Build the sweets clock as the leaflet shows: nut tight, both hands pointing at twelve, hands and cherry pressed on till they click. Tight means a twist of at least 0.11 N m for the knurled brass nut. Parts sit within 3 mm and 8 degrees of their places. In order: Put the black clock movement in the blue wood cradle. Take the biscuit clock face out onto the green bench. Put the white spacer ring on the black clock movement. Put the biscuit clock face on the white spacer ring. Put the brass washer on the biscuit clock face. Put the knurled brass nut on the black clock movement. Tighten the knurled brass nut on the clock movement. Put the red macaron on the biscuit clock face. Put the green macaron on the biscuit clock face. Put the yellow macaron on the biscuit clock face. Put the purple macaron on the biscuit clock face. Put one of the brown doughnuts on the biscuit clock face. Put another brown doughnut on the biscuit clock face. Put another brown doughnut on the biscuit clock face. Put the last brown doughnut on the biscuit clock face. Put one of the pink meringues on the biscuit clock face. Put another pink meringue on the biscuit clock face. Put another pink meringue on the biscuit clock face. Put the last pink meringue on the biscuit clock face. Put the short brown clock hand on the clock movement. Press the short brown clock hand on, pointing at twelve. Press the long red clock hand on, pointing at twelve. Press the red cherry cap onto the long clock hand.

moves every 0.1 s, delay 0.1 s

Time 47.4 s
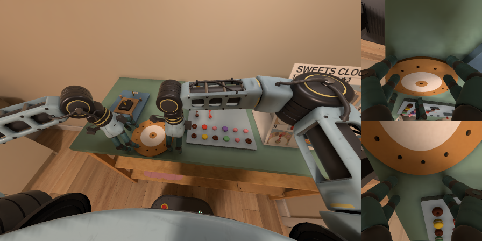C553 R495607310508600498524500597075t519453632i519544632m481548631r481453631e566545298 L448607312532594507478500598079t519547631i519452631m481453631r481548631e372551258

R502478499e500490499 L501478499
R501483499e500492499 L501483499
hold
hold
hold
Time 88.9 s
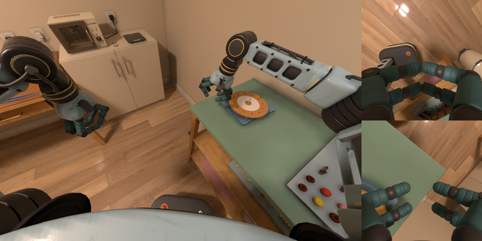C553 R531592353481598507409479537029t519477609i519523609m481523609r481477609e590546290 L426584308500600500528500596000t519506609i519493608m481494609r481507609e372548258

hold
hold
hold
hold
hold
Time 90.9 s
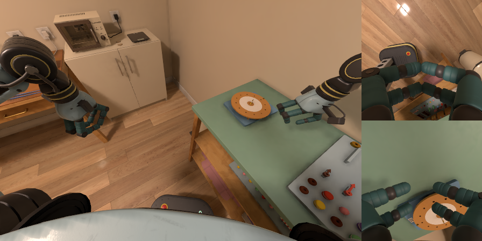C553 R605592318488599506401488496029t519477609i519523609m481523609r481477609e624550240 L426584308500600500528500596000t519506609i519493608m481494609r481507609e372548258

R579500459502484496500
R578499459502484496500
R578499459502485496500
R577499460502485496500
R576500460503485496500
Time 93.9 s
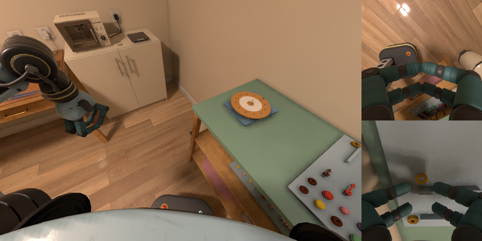C553 R677609282494599510413499451029t519477609i519523609m481523609r481477609e625551224 L426584309500600500528500596000t519506609i519493608m481494609r481507609e372548259

R499509500
R499506499
R499503499
hold
Rt500499500
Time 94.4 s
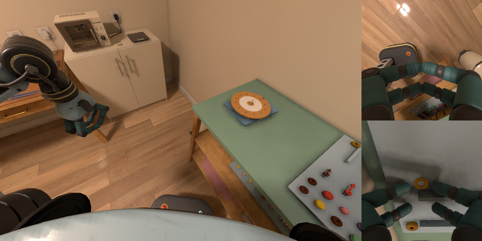C553 R677612282495599510413500451029t519477609i519522609m481523609r481477609e625552224 L426584309500600500528500596000t519506609i519493608m481494609r481507609e372548259

Ri500501500
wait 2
Rt500505500i500495500m500495500r500505500
hold
Rm500495500r500505500
Rt500505501i500495501m500495500r500505500
Ri500496501m500495500r500505500
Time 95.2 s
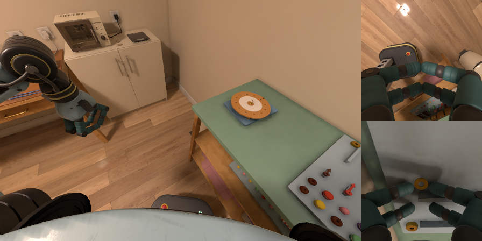C553 R677612282495599510413500451018t519483609i519517609m481518609r481483609e625552224 L426584309500600500528500596000t519506609i519493608m481494609r481507609e372548259

Rt500505500i500496500m500495500r500505500
Rt500505500i500495500m500495500r500505500
Rt500505500i500495500m500495500r500505500
Rt500505500i500495500m500495500r500505500
Rt500499500i500501500m500495500r500505500
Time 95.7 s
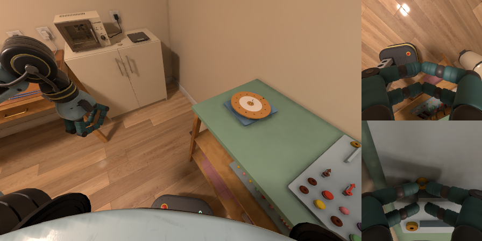C553 R677612282495599510413500451008t519489610i519513610m481510609r481490609e625552224 L426584309500600500528500596000t519506609i519493608m481494609r481507609e372548259

Ri500500499m500495500r500505500
Rt500502499i500498499m500500499r500500499
Rt500504499i500496498m500498498r500501498
Rt500505497i500493496m500496496r500504496
Rt500505496i500492495m500495496r500505496
Lm500501499
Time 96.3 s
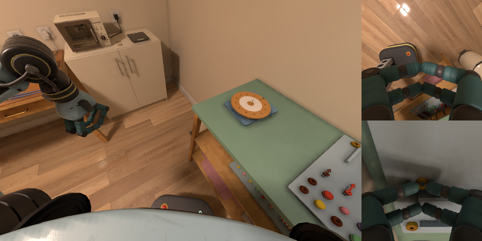C553 R677612282495599510413500451008t519489609i519513609m481506608r481494608e625552224 L426584309500600500528500596000t519506609i519493608m481494609r481507609e372548259

hold
hold
R499498500
R499496500
R499491500
R499484499
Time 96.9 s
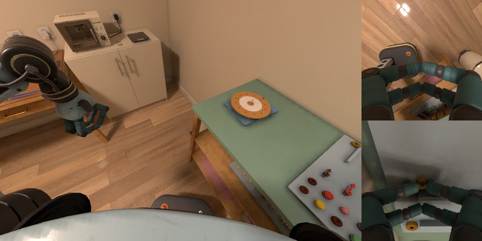C553 R676611282494599510413500451008t519489609i519513609m481506607r481494607e624552224 L426584309500600500528500596000t519506609i519493608m481494609r481507609e372548259

R493473504
R483461513500501500500 Lm500502499
R469458524500502500500
R455464535500504500500
R446476543500505500500
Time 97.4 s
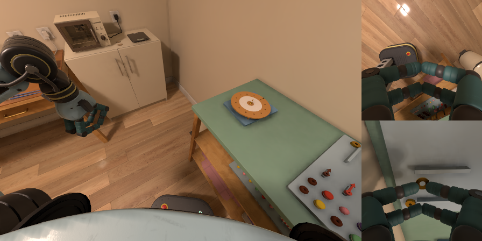C553 R668598289495599510412501453008t519489609i519513610m481506607r481494607e624551223 L426584309500600500528500596000t519506609i519493608m481494609r481507609e372548259

R440487548500506501500
R438494549500507501500
R436498550500507501500
R436499550501507501500
R436500550501507501500
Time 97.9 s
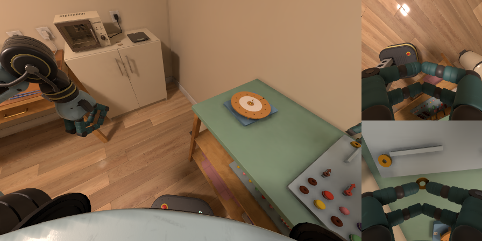C553 R647595307496599510408501461008t519489609i519513610m481506607r481494607e625550228 L426584308500600500528500596000t519506609i519493608m481494609r481507609e372548259

R436500550501507501500e498497539 Le500500499
R436500551500507501500t500505498i500491494
R436499551500507501500
R437499550500507500500
R437499549501507500500
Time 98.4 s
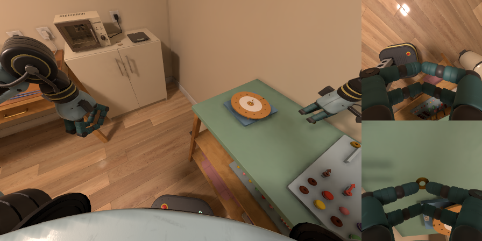C553 R618595330497599511404500471008t519489610i519513610m481506607r481494607e623550248 L426584308500600500528500596000t519506609i519493608m481494609r481507609e372548258

R437499549501507500500
R437499549501507501500e475494553
R437499550501507501500e469496556
R441499547501506500500e466495551
R447500541501504500500
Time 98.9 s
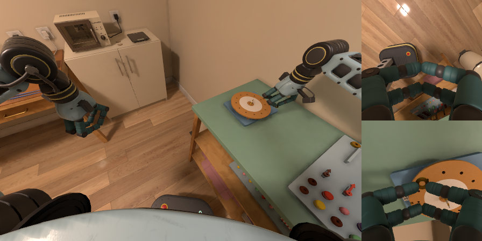C553 R593595351498599511402500481008t519489610i519513610m481506607r481494607e612548270 L426584308500600500528500596000t519506609i519493608m481494609r481507609e372548258

R458500532
R470499522
R482499513
hold
hold
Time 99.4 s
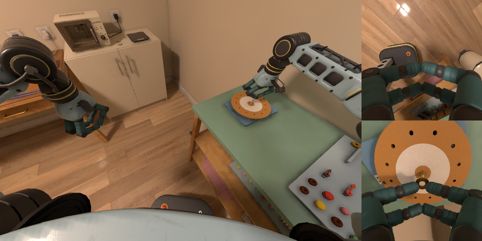C553 R581595360498599511401500483008t519489610i519513610m481506607r481494607e604547280 L426584308500600500528500596000t519506609i519493608m481494609r481507609e372548258

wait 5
R501500499
hold
hold
R501503499503500501500
R502507499506500501500
R502510499 Li500501499
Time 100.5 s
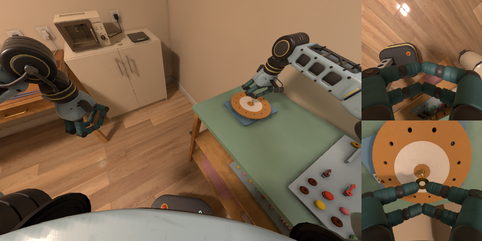C553 R581596360498599513401500483008t519489610i519513610m481506607r481494607e605548279 L426584308500600500528500596000t519506609i519493608m481494609r481507609e372548258

R501512499
R500513499
R500512499
R500510499 Li500502499
R501507499
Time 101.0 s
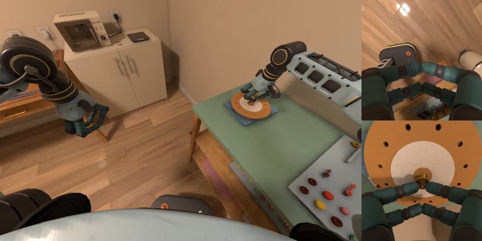C553 R581601360497599517401500483008t519489610i519513610m481506607r481494607e606550278 L426584308500600500528500596000t519506609i519493608m481494609r481507609e372548258

R501506499
R500506499
R500506499
R500506499
R500505499
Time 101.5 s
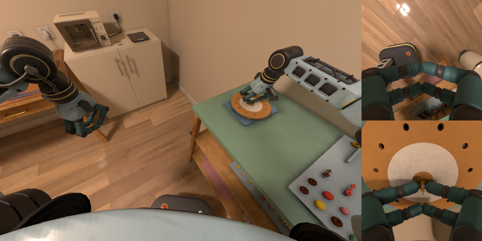C553 R581604360497599517401500483008t519489610i519513610m481506607r481494607e606552278 L426584308500600500528500596000t519506609i519493608m481494609r481507609e372548258

hold
R500502498
hold
hold
Lm500501499
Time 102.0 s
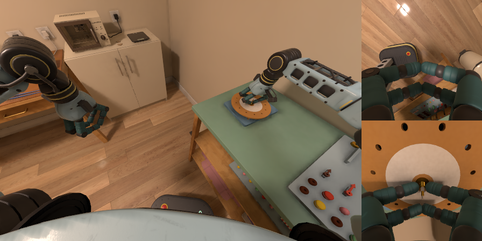C553 R581605360497599517401500483008t519489610i519513610m481506607r481494607e606552278 L426584308500600500528500596000t519506609i519493608m481494609r481507609e372548258

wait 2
Rt500503498i500496497m500498499r500502499
Rt500500501i500499500m500499500r500499500
Rt500498500i500502500m500502500r500498500
Rt500495500i500505500m500504500r500496500
Rt500489499i500511499m500513500r500488500 Lm500502499
Rt500484500i500516501m500516501r500484501
Rt500485500i500515502r500486502
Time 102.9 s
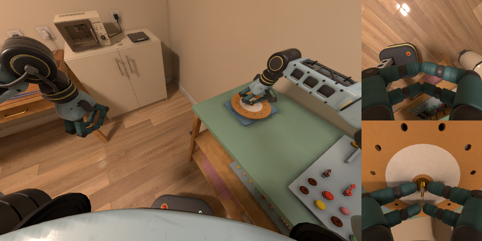C553 R581605360497599516401500483021t519482609i519519609m481514608r481486608e606552278 L426584308500600500528500596000t519506609i519493608m481494608r481507609e372548258

Rt500489500i500512502m500508501
Ri500509502m500504501
R500500500t500498501
Rt500499500i500509502
Rt500500501
Ri500509502
R500499499i500510502
R501495499
